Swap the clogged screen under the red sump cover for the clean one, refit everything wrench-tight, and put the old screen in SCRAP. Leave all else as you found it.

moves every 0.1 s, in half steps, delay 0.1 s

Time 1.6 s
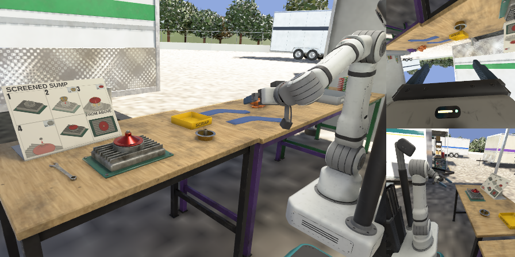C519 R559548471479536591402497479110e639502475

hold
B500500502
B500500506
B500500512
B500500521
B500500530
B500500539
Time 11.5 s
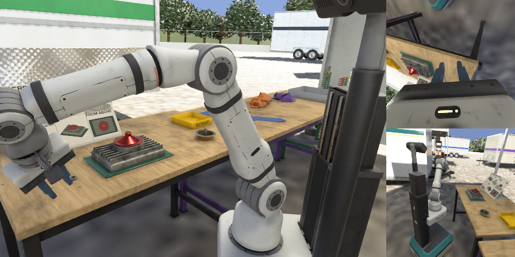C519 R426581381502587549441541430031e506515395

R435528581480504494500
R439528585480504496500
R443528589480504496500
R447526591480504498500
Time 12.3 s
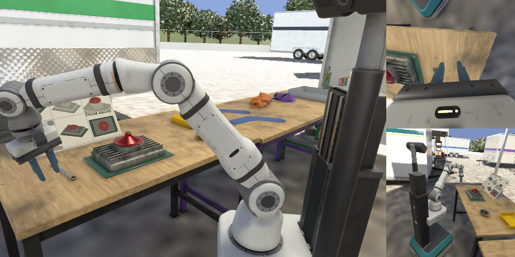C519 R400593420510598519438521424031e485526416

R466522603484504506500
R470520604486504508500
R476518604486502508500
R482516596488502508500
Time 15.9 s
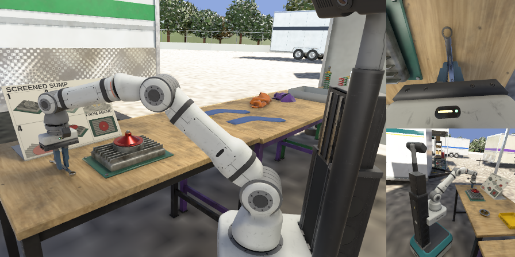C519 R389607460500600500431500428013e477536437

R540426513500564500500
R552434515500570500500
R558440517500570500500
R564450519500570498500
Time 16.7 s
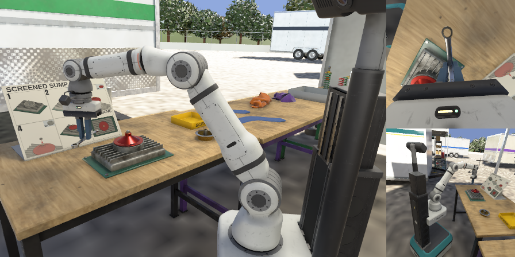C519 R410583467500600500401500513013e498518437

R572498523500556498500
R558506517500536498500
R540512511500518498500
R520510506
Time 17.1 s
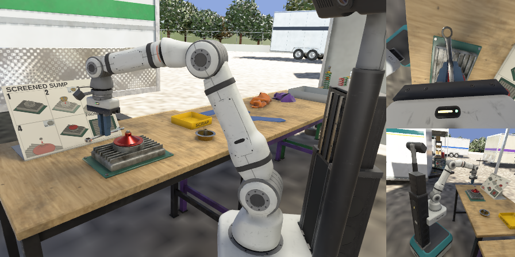C519 R425582471500600500414500551013e509512436

hold
hold
hold
R500500500
R500506500
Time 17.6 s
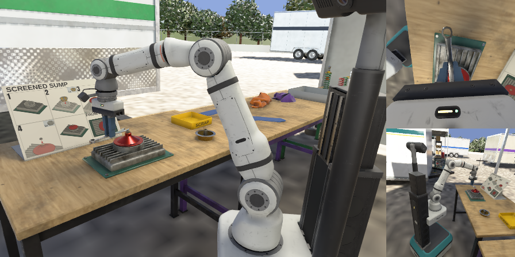C519 R428583472500600500415500553013e511511436

R500510502
R500512502
R502510502500502502500
R502510502
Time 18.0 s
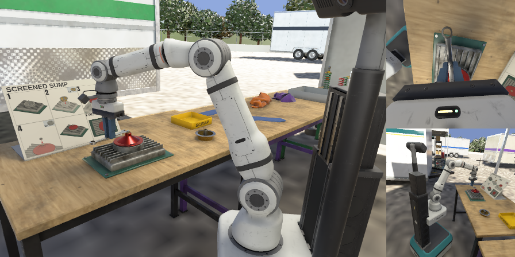C519 R428585473500600500415500553013e511511436

R502506506
R502504508
R504502510
R504500510
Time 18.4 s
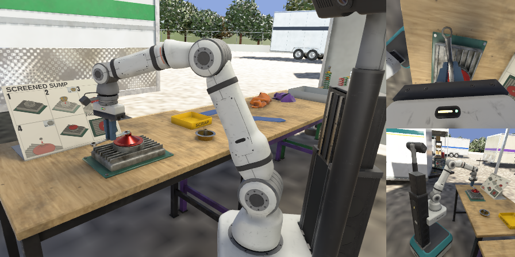C519 R428587474500600500416500554013e511511436

R502500512
R502500512
R502500508
R502500504
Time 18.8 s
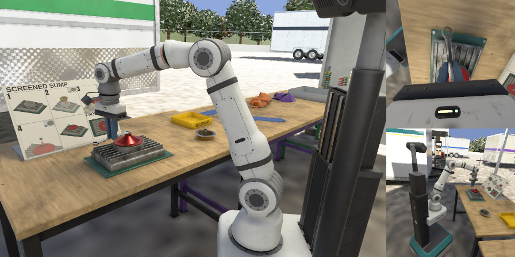C519 R429587476500600500416500554013e511511437

hold
hold
R506500500500494500500
R510500496500490500500
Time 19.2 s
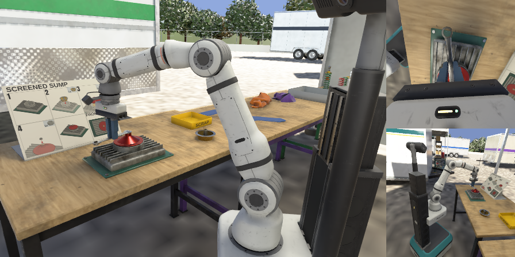C519 R429587476500600500415500553013e511511437

R514500496500490500500
R514500494498490500500
R518500494498486498500
R522500492498482496500
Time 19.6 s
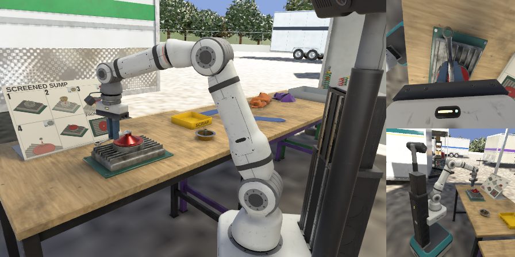C519 R430587476498600500412498547013e513510436

R524500492498478496500
R526500492498474496500
R528500494500470496500
R528500494500468496500
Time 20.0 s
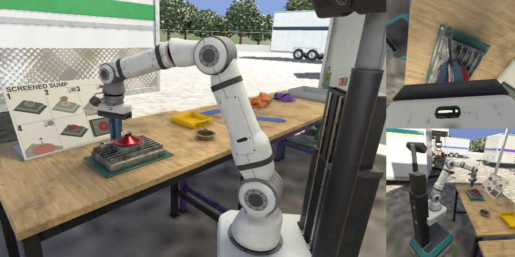C519 R432587475498600500406499533013e515509435

R528500496500466496500
R528500498500466496500
R526500500500466498500
R524500500500468498500
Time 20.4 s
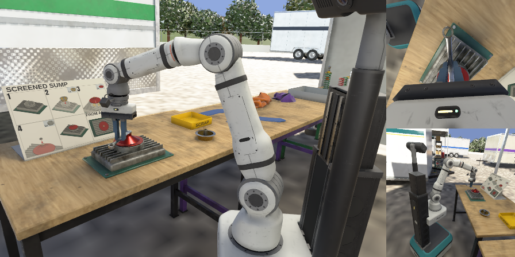C519 R437587474499600500401499510013e518508434

R520498502500472498500
R518498502500474498500
R516498504500478500500
R514500504500482500500
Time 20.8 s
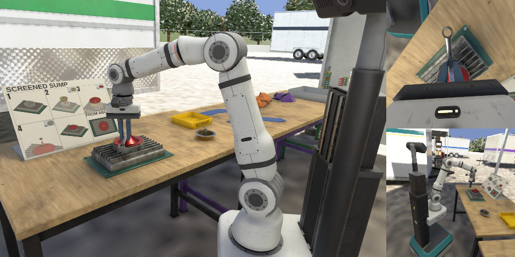C519 R441587474500600499401500490013e521507433

R508500502502488500500
hold
hold
hold
R496498498500506500500
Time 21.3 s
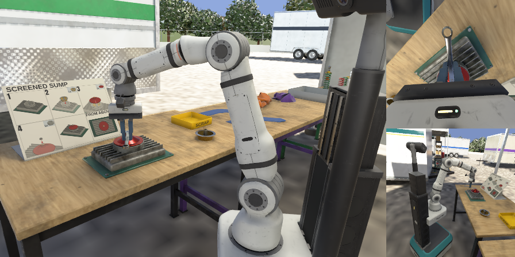C519 R442587474500600500401500483013e522506433

R494498496500512500500
R498492488500510500500
R506484480
R508476478
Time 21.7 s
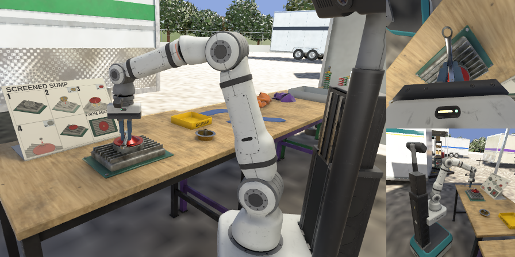C519 R442587473500600500401500489013e522506433

R500472482
R474476482500498500500
R446484479500492500500
R418502479500478498500
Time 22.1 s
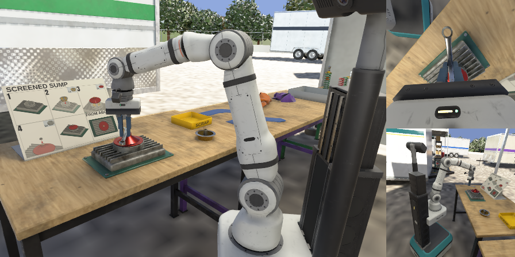C519 R441581469500600500401500488013e523506431

R400516482500466500500
R394530482498458500500
R396536484498456502500
R398544486500456502500
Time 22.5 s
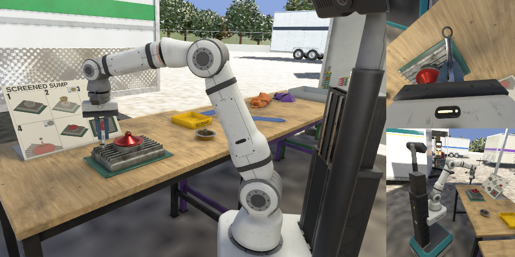C519 R421584464501600500406501467013e507512434

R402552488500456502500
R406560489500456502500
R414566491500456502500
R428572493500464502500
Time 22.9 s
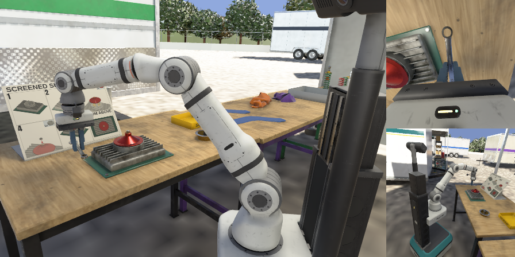C519 R401594461501600500421500439013e489525436

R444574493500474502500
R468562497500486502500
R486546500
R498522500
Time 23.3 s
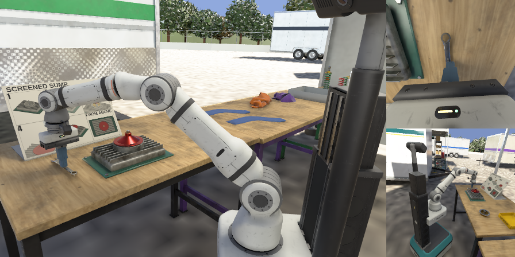C519 R389609459501600500434500424000e477536437

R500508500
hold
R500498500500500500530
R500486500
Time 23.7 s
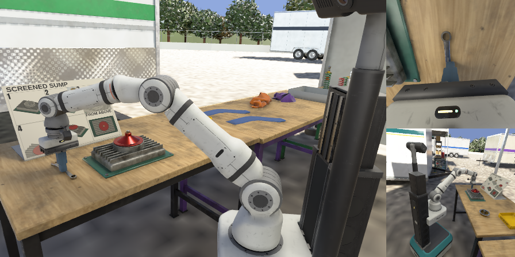C519 R388612459500600500435500424000e476537437

R502468500500502500523
R506450504500522500500
R510440506500544500500
R512446508500560500500
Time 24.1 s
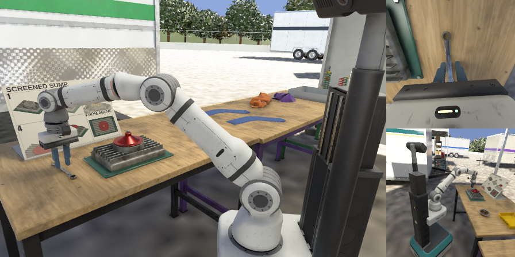C519 R389606460500600500430500428024e477536437

R514456508500568500500
R514466510500570500500
R516470512500570500500
R518472512500572500500
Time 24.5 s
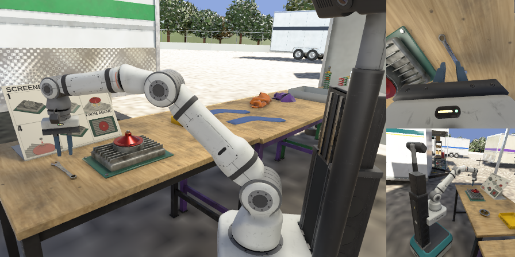C519 R391597462500600500405500468024e481532437

R520474512500572498500
R520474512500570498500
R520476514500570500500
R522478514500570500500
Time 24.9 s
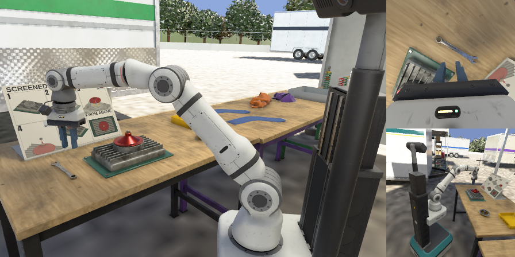C519 R395591464500600500402500519024e484529438

R524478514500570500500
R524478516500572500500
R524480516500572500500
R524482516500570498500
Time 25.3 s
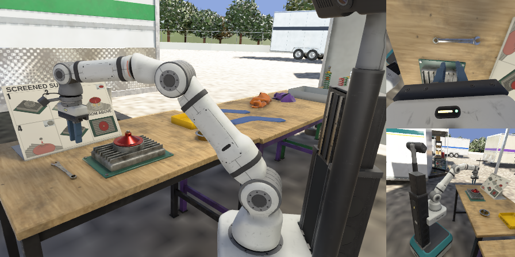C519 R400586467500600499424500565024e488526439

R526484516500570498500
R526484518500570500500
R526484518502572500500
R526486518500572500500
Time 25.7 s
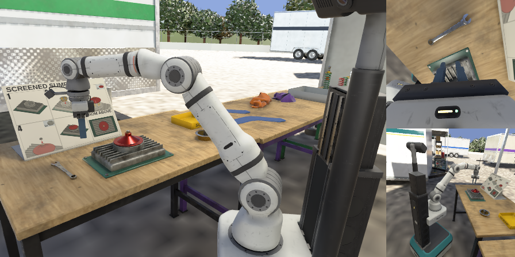C519 R405583471500600499466500594024e492523439

R528486518500570500500
R528486518500570500500
R528488518500570500500
R528492518500570498500
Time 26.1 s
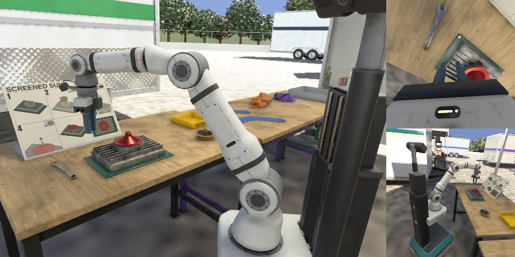C519 R411580474500600500517500598024e497520440

R528490518500572498500
R528490518500572500500
R528492520500570500500
R528494518500570500500
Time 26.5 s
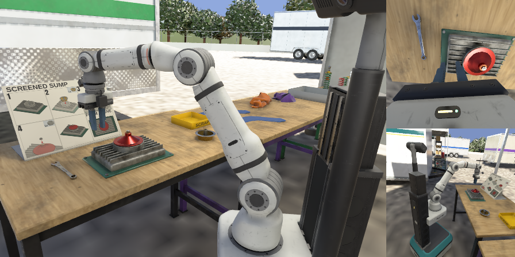C519 R417578478500600500564500577024e501517441

R528494518500570500500
R530494518500570500500
R530496520500572500500
R528498520502572500500
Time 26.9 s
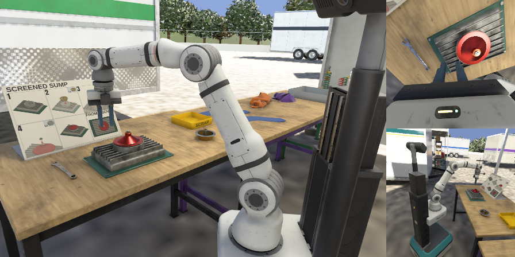C519 R423577482500600500594500535024e505515441

R530498520502570500500
R530500518500570500500
R530502520500570500500
R534506521500570500500
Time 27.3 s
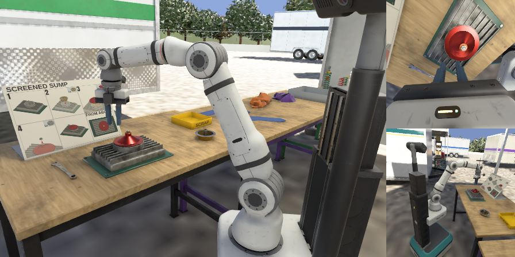C519 R429577486500600500599500484024e509513441

R538512525500566500500
R538516523500548500500
R532518519500528500500
R518512512500512500500
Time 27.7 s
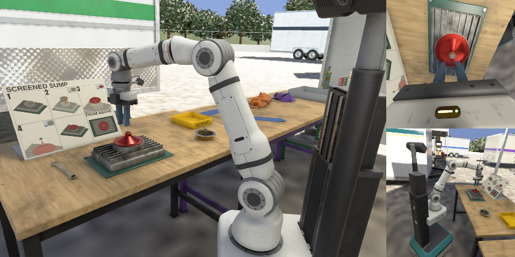C519 R436579491500600500582500443024e514511442

hold
hold
R500510498500496498500
R500520498500494498500
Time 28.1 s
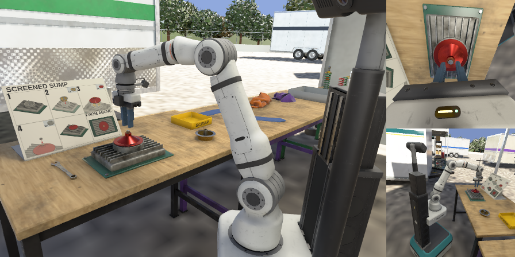C519 R439581493500600500579500438024e515511442

R500522498
R500516500
R500514500
R500514500
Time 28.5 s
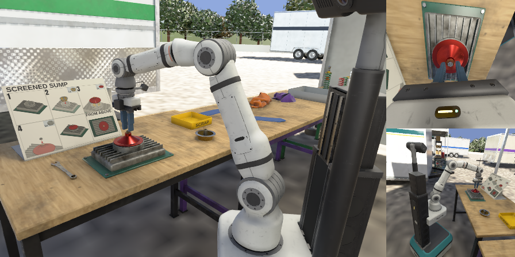C519 R439585493501600500580500440024e514511442

hold
R500502500
R500500500
R500500500500500500476
hold
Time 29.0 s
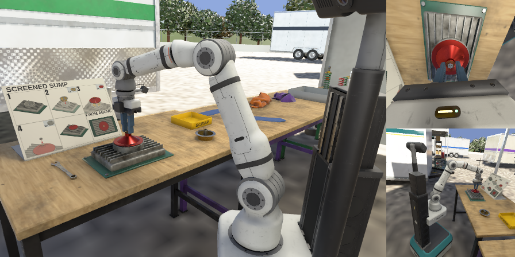C519 R439586493501600500580499440024e514511443

hold
hold
hold
hold
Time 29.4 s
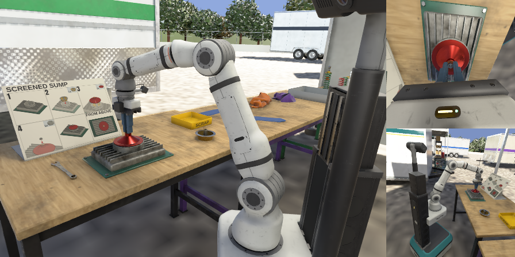C519 R438587493501600500580499440012e514511443

R502500500500482500500
R502500500500450500500
R502500500500426500500
R502500500500418500500
